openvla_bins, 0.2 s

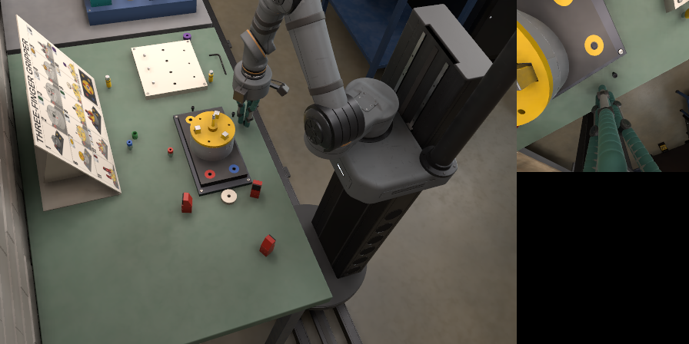R -38 -152 1451, -13 56 82, -51 -75 43, 9. Base. Camera 1138, 12 -56 -82

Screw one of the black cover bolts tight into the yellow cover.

129 122 120 128 128 128 0 128 128 128
